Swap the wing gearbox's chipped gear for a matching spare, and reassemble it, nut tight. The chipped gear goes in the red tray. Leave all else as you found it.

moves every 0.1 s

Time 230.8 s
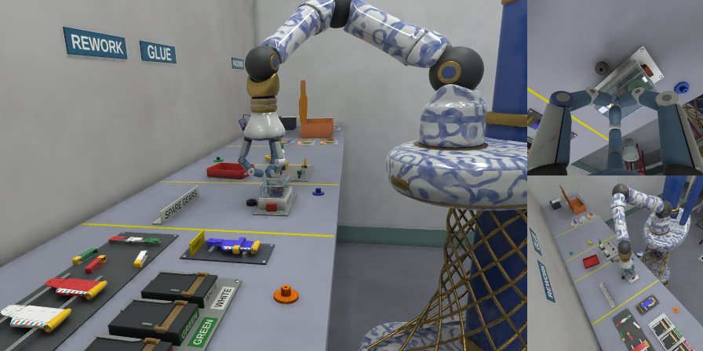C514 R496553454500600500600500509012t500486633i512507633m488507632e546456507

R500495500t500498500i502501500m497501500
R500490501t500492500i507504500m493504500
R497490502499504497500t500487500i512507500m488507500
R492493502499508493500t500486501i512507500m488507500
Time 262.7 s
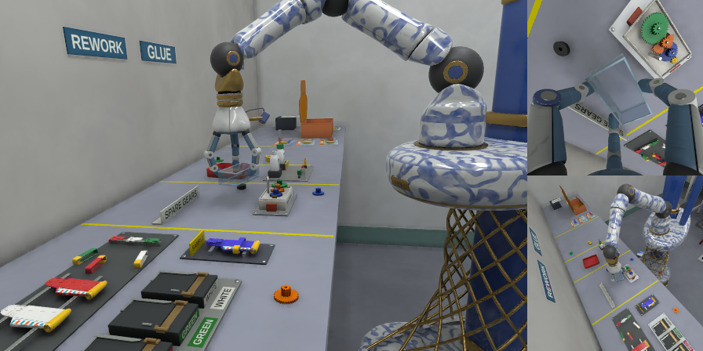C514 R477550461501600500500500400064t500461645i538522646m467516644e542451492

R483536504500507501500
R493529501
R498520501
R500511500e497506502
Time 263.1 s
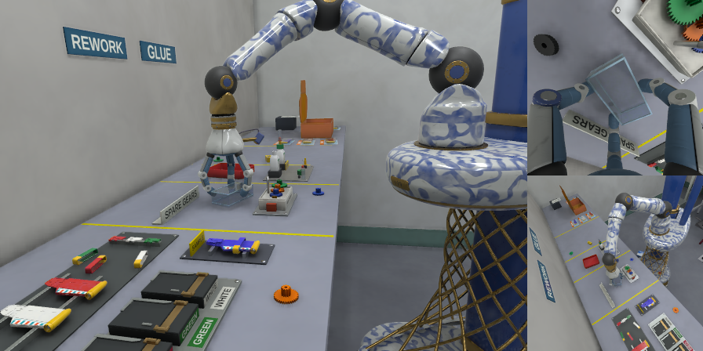C514 R472563462500600500494500400064t500461645i538522646m467516644e536459491

R500507500m509499498e498505503
R500504500
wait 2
Rt500503499i493496499m504500499
R500501500t500499500i499500500m501500500
Rt500499501i501500501m499500501
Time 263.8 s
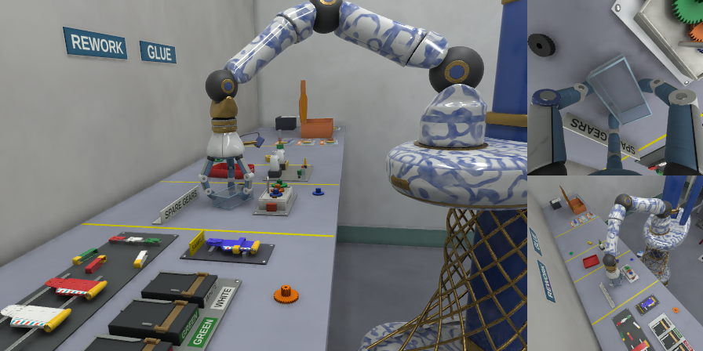C514 R472564462500600500494500400067t500459645i540523646m466516645e536461492

R500500500t500498502i501501501m499501502
R500499500t500498502i502501501m498502502
Rt500497501i502501500m498502501
R500498500t500492500i505503500m493506501
R500497500t500492500i504502500m492506500
R500493500t500493500m493506500
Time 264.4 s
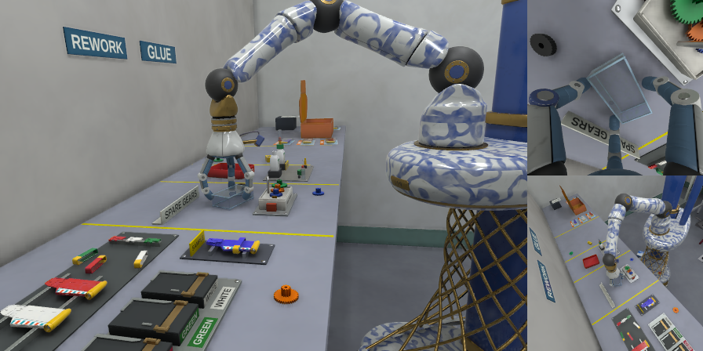C514 R472563462500600500494500400082t500451647i544526647m459522647e536460492

R501488500m495504500
R504477500500502500500t500498500
R509467500500503500500
R522465499500507500500
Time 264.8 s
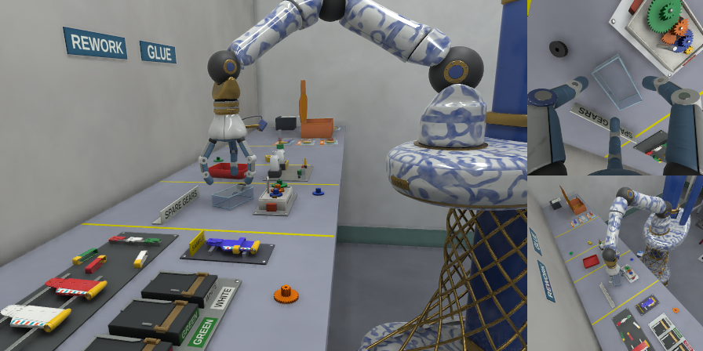C514 R475552462499600500490500401087t500449647i545526647m456525647e540454492

R536470498500512500500
R546478497500516499500
R551487497500517499500m500501500
R546497497499516499500e529475497
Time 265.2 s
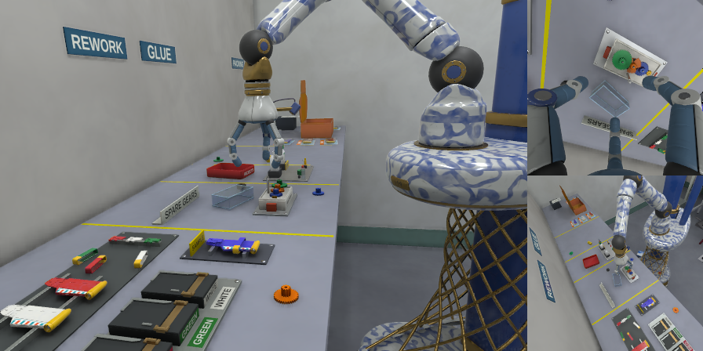C514 R495544461499600501468500405087t500449647i545526647m456525647e554438490

R538504498499513499500e520484498
R523507499500508499500
R510506499500503499500
R503504499
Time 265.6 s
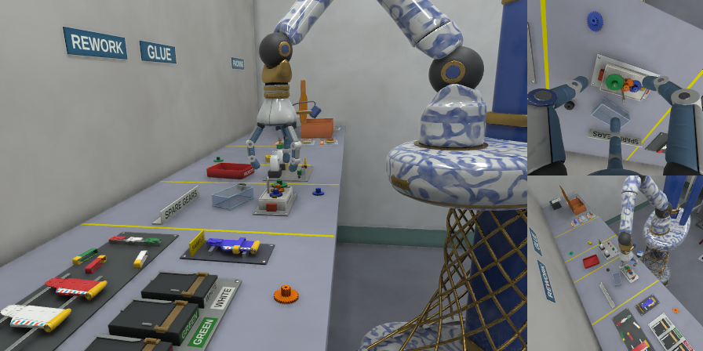C514 R504547460500600500458500409087t500449647i545526647m456526647e560433489

R500502501
hold
R500501500
hold
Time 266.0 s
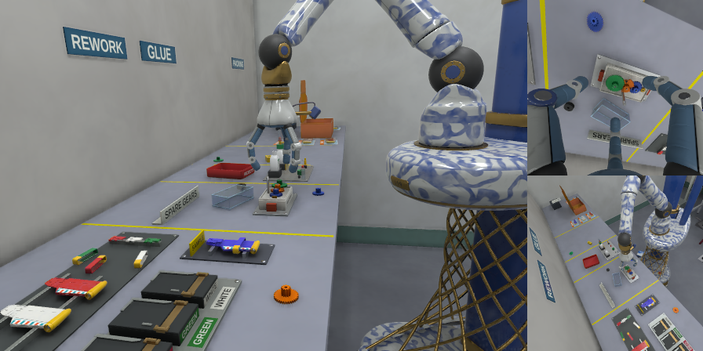C514 R504547460500600500458500409087t500449647i545526647m456526647e559433489

hold
hold
R500503500t500506500i495497500m505497500
R500506500t500511495i490494496m509494495
R500508500t500512494i490494495m510494494
